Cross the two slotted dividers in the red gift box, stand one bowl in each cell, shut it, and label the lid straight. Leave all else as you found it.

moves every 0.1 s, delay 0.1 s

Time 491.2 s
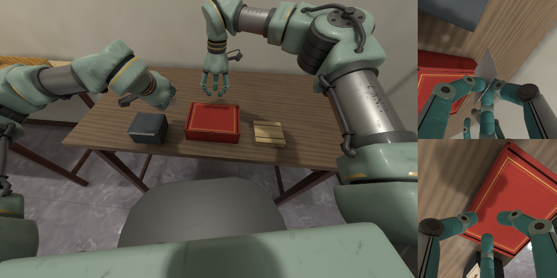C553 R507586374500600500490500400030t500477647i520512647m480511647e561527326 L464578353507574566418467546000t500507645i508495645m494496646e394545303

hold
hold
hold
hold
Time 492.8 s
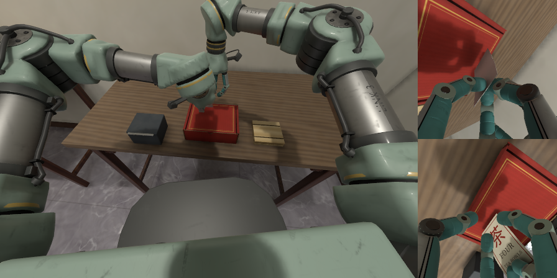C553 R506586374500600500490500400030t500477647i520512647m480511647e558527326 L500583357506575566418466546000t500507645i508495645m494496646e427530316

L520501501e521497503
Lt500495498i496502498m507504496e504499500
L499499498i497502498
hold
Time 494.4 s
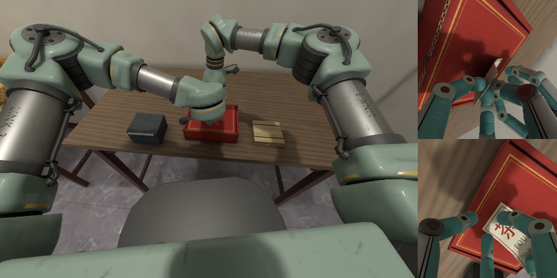C553 R505599373500600500489500401030t500477647i520512647m480511647e560535328 L502595351506574567417466545000t500507646i509495645m494496646e432531317

R500515498 L499517491e501513503
L499512494e500510502
Lm506504496e499506501
R499498498 Lt500499499i498501499m503502498
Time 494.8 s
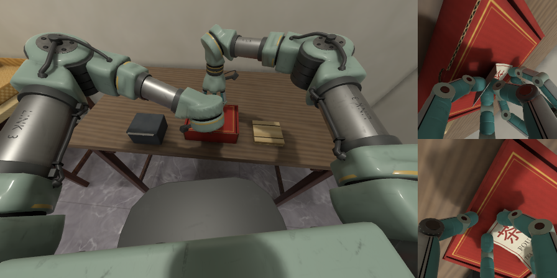C553 R505602373500600500489500401030t500477646i520512647m480511647e560538329 L502600349506574567417466545000t500507646i509495645m494496646e432534318

R499494495m500501500 Lt500506500i502499501m496498500
R498493484 Lt500510501i505497502m492496501
R498495475 Li506497502m492496501
R498502476 L500498498i505497502m494497501
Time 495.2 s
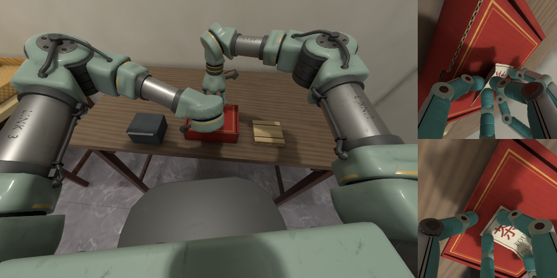C553 R505601368500600500489500401030t500477647i520512647m480512647e563536328 L502600349506574567417466545013t500515647i513492646m488493646e433534318

R499507485 Li504498501
hold
hold
R500502499m499500500
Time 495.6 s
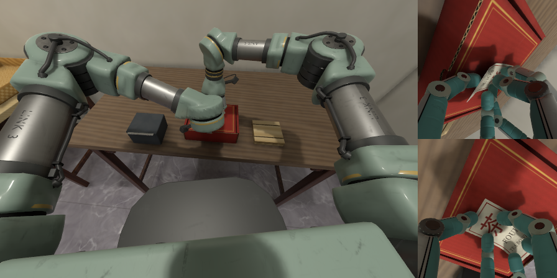C553 R504602365500600500489500401030t500477646i520511647m481512647e564537328 L502600349506574567417466545019t500517647i517491647m485492647e432534318

hold
Li499500500
Li499500499
hold
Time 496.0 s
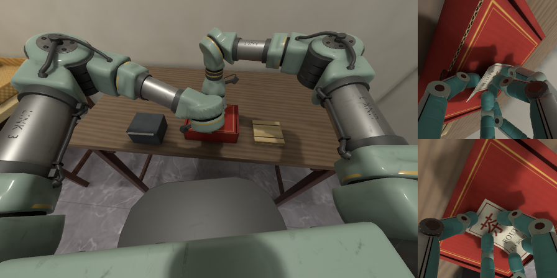C553 R504602365500600500489500401030t500477646i520511646m480512646e564537328 L502600349506574567417466545019t500517647i516491647m485492647e433534318

L499498497i499501499
L499497489499500500500
L498496480498500500500i499501500
Rt500499501 L497495473
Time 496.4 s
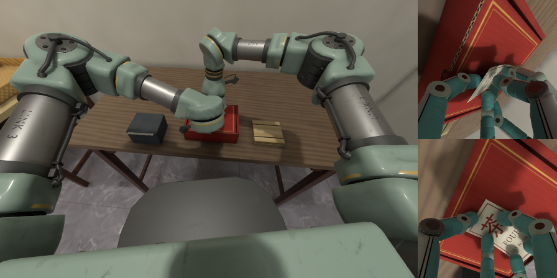C553 R504602365500600500489500401029t500479646i519513646m480512646e564537328 L502600347506574567417466545018t500517647i514492647m485492647e433533318

R500501499 L496495470498500500500
R500497499t500497502i502498501 L494493471498500500500
R500494497500499500500 L490492473
R499493487t500496501 L480487481497500500500
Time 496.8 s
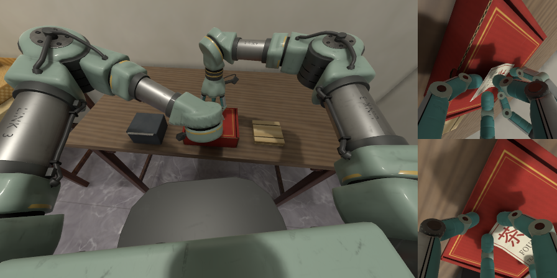C553 R504602365500600500489500401031t500477647i520511647m480512646e564537328 L500598338506576565417467546017t500517647i514492647m485492647e433531318

R497496477t500499500 L469484489496500500500e465488490
R497502477t500501499i499500499 L456479495493500501500i500499500
R498508485 L449476497490500501500t500504500i504497500m497498500
L445474499488500501500t500512500i512492499m490494500
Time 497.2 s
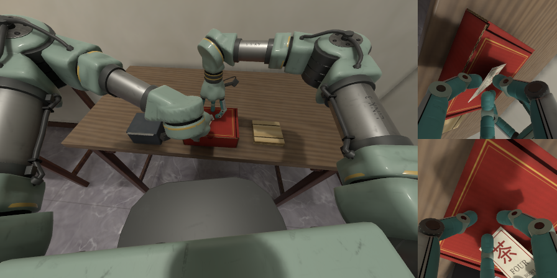C553 R504603359500600500490500400030t500477647i520511646m480512646e567537328 L487592335506580559418470548019t500518647i515491647m485491647e417526313

L444474500487500501500t500503500i506496500m497498500
R500498497 L444473500486500501500t500508500i511494499m493496500
R500493494 L444473500486500502500t500504500m496498500
R499493484 L445473500486500502500t500512500i515492499m489494500
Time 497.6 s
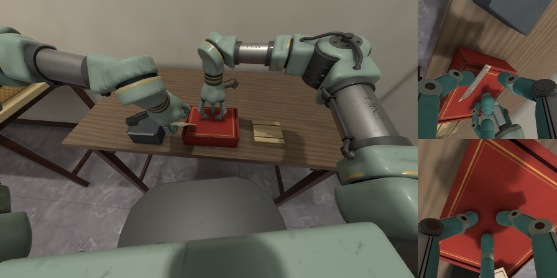C553 R504602358500600500490500400030t500477647i520511646m480512646e567537328 L467584335505589545418478553040t500527647i527484646m477487647e395524301

R498495475 L448475500487500501500t500518500i521489499m484491500e462489464
R498503476 L464482499491500501500t500523500i527485497m479488500e475493475
R499508486 Lt500525499i531482495m477486499
R501508495 L497497499t500526499i533481493m476486499
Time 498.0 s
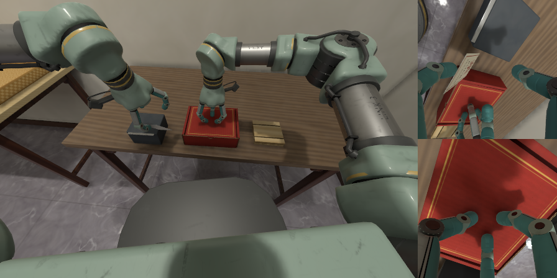C553 R503603351500600500490500400030t500477647i520511646m480512646e569537328 L453577335504594534418483555095t500552647i555469644m456475647e385521291

Lt500526500i533481491m476486500
R502503499 Lt500522500i527484491m481489500
Lt500512500i515491494
Rt500498501 Li502499500
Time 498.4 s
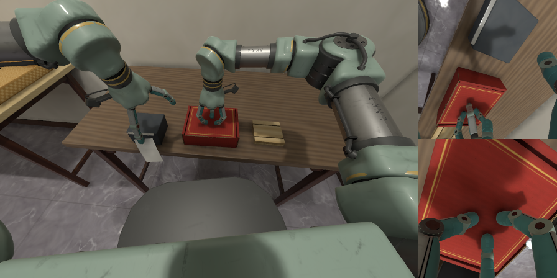C553 R503603351499600501490501400029t500478646i520511646m480512646e569537328 L453577335503594534418483555142t500582647i592447633m430460647e385521291

Li486508510
Li483510511
Li484509508
Li490506503
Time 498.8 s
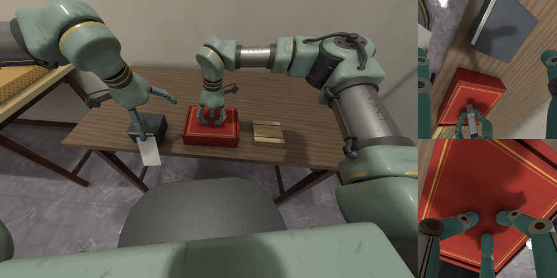C553 R503603351499600501490501400029t500478646i520511646m480512646e569537328 L453577335503594534418483555142t500582647i573458647m429459647e385521291

Rt500497501 Li493504499
hold
Rt500497502 Li500500498
Li502498499
